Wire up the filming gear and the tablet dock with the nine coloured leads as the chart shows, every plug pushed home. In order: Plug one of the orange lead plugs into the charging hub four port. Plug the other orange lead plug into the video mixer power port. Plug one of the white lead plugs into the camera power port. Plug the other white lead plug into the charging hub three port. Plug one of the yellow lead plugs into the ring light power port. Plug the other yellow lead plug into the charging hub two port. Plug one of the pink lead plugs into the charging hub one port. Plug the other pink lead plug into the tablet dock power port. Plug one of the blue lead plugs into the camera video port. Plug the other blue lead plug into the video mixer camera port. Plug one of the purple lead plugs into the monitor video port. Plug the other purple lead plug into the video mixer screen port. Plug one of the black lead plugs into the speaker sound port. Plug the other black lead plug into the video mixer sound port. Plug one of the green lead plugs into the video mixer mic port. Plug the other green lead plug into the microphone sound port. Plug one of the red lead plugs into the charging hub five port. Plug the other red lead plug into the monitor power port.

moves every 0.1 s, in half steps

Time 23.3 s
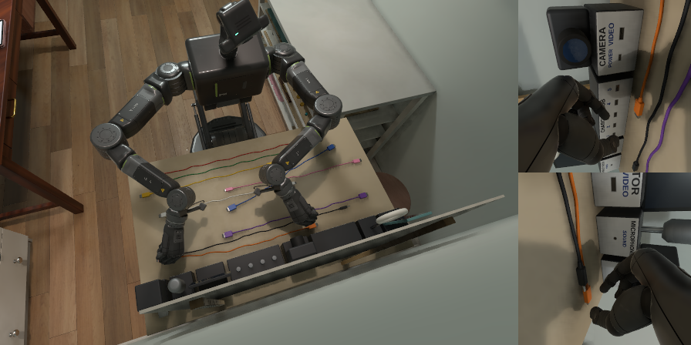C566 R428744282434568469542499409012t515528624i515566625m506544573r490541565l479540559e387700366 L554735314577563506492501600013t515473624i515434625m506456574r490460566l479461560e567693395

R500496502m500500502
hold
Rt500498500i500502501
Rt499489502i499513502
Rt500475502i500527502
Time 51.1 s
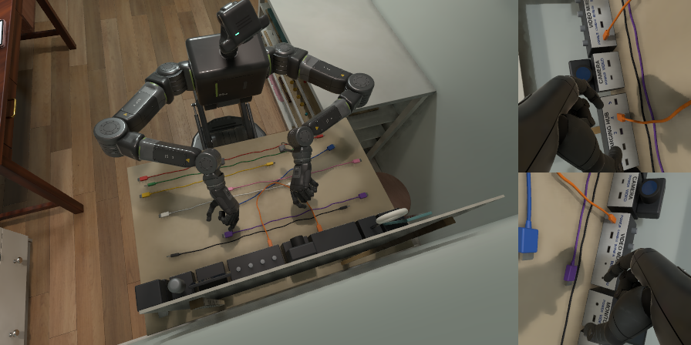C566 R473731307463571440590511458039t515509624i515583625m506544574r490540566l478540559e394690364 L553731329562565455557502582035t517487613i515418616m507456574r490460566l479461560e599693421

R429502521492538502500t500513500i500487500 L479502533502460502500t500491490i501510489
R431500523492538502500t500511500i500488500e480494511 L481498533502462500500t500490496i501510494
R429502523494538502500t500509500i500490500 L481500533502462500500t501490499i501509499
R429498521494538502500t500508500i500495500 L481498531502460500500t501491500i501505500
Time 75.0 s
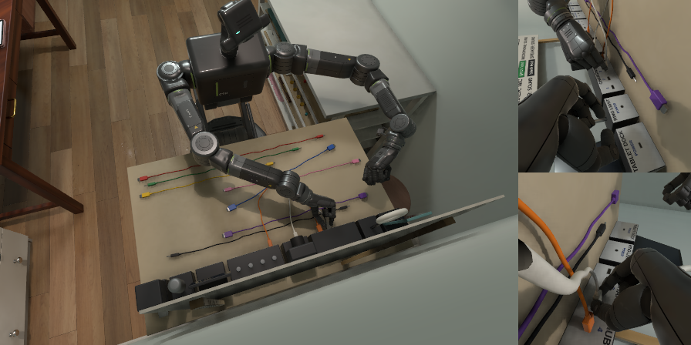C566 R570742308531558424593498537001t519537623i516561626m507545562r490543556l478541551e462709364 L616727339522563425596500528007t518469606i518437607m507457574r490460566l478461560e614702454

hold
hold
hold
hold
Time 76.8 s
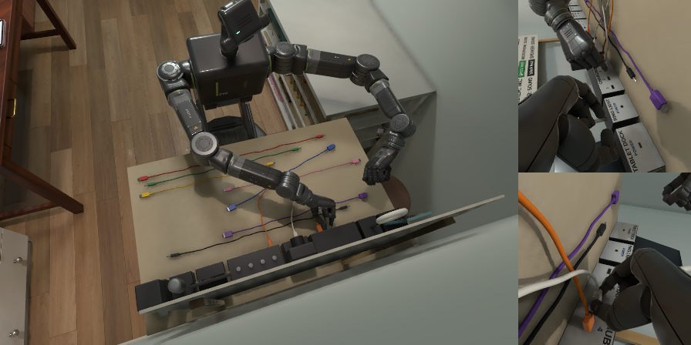C566 R570742308532557425593498538001t519537623i516561626m507545562r490543556l478541551e461709364 L616727339522563425596500528007t518469606i518437607m507457574r490460566l478461560e614702454

Lt500512514i497484515
Lt499526518i496468517
Lt499536513i499464510
Lt499529505i501477502
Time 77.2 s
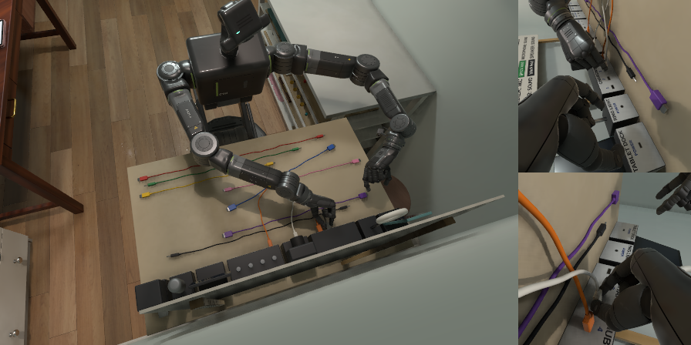C566 R570742308532557425593498538001t519537623i516561626m507545562r490543556l478541551e461709364 L616727339522563425596500528036t518486622i514413625m507457574r490460566l478461560e614702454

Lt498518499i501488498
Lt498508498
hold
hold
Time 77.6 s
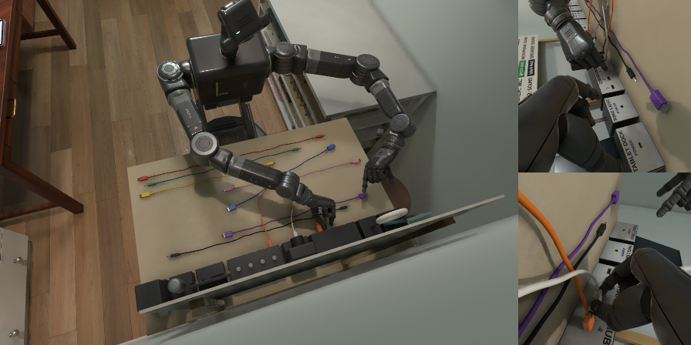C566 R570742308532557425593498538001t519537623i516561626m507545562r490543556l478541551e461709364 L616727339522563425596500528070t515511623i515395624m507457574r490460566l478461560e614702454

Lt500501500
hold
hold
R493500484t500523491i504471488 L492498502500498500500t500493502i500502501
R493500486498502500500t500510497i502487496 L484500503500496500500t500488502i500507502
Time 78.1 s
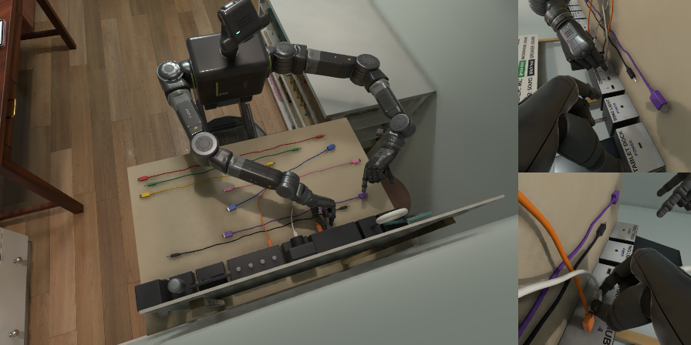C566 R570742308532557425593498537001t519537623i516561626m507545562r490543556l478541551e461709364 L616727340522563426596500528070t515511623i515395624m507457574r490460566l478461560e614702454

R494500490t500499500i499500500 L474500505500492500500t500484501i500511501
R496500494500500500500i499501500 L466500507500486500500i500512501
R498498498t499498500i499501500 L455500512500482500500t500491499i500512500
R498498508t499497500i500501499 L447498516500482500500t500490500i500512500
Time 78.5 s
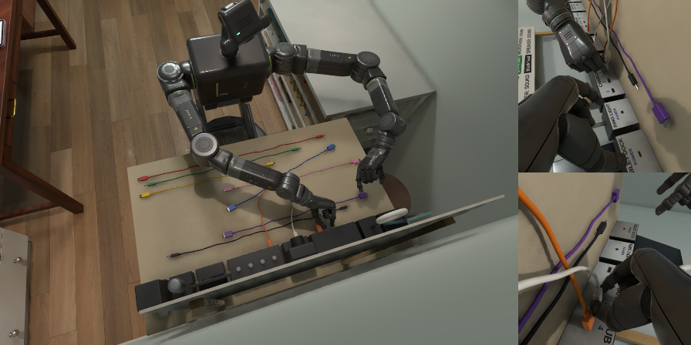C566 R570742307532558425593498538004t519536623i516564627m507545562r490543556l478541551e461709364 L609728341529563428593500537047t515495624i515409625m507457574r490460566l478461560e615701459

R498496512t499496500i500502499 L445498516498480500500t500486500i500512500
R495496514t500496500i500503499 L447500514498480500500t500486500i500511500
R495492516t501496500i500502500 L447500514500480500500t500490500i500512500
R493488516 L445500514500480500500t500492500i500512500
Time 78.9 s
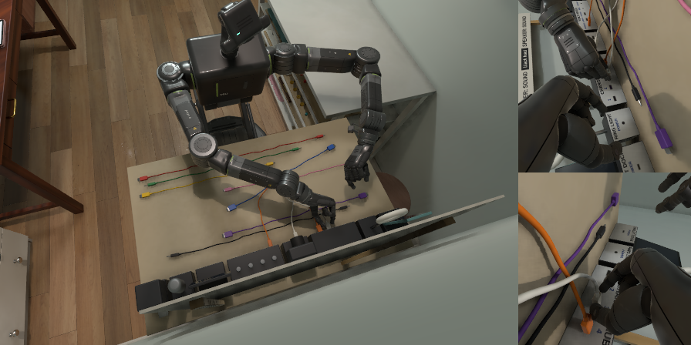C566 R570742310532557424593498538009t518531623i516566626m507545562r490543556l478541551e460708363 L599728344539563433587500550025t515480624i515423626m507457574r490460566l478461560e615699463

R491482514t500499500m500499502r500499501l500499501 L445500514500480500500t500492500i500512500e498486494
R486476511t498500501i500499500m500499506r500499502l500500503 L447502514500480500500t500492500i500506500
R471472513500506500500t497500501i499498500r500498506l501499503 L447500512500480500500t500497500i500505500
R453474514500512500500m500499504r500499504l501498506 L447502512500478500500t500501500
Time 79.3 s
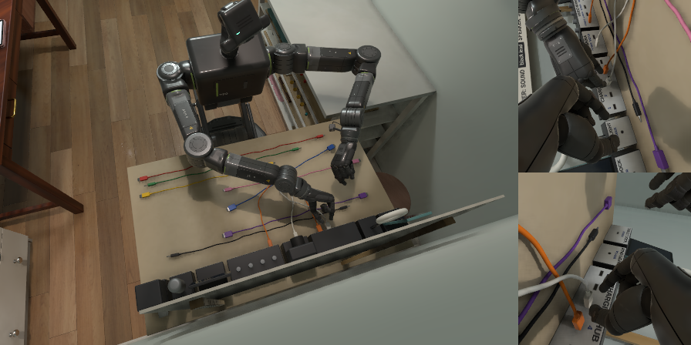C566 R567737312531557424593498536010t517530624i516566626m507544567r490542558l478541553e456705362 L588729347548563439579500562012t515472625i515434626m507457574r490460566l478461560e615697461

R431480515502518500500t498500500i499498499m500498504 L447498512500478500500t500495498i501509498m499500499r500500499l501500499
R413482517502524500500i500499499m500498504r500498503l500500503 L445498514500480500500t500498500i500501500m499500500r500499500l501500500
R399482516502528500500r500498503l501500502 L447498514500480500500
R395484516502530500500m500500502r500499503l501500502 L447500512500480500500r500500501
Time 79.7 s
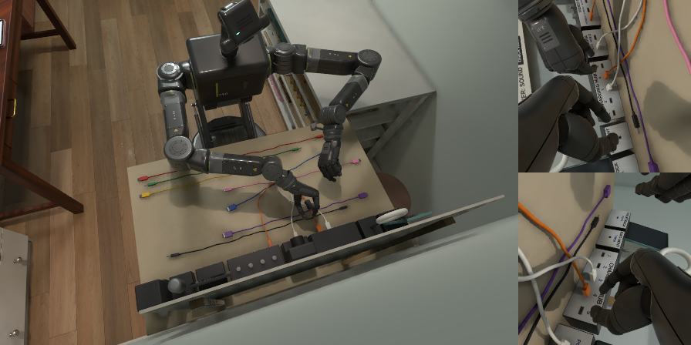C566 R550734315518558421598498521008t515530624i515564625m507542571r490539563l478539558e440705357 L578729350557563447568499573008t515470624i516438625m506457574r490460566l479461560e614697455

R393486516502530500500m499501502r500500502e424498491 L447500512500480500500
R395488516502530500500e430496495 L449500512500480500500e484488445
R395490516502530500500r500501501e434496499 L449498512498478500500
R393492516502530500500m500501501r500501501 L447498512498478500500
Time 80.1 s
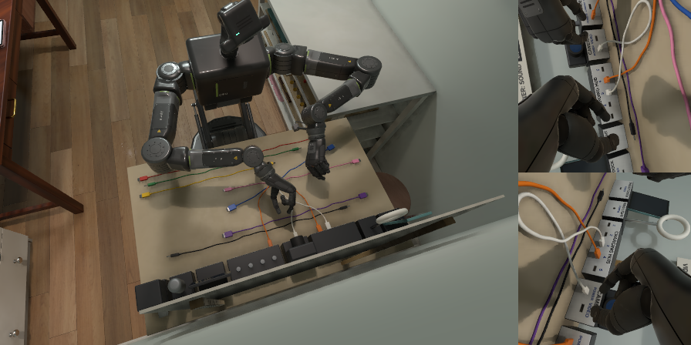C566 R527731318501559419600497499008t515530624i515564625m506543573r490539565l479539559e424704356 L568730352564563456556500583009t515471625i515437626m506457574r490460567l479461560e611695443

R393496516502530502500m500501501r500501501 L447500514500480500500
R393498516502532502500 L447500512500480500500
R393500516502532502500 L447500512500480500500
R391500514502530502500e439494514 L447500512500480500500
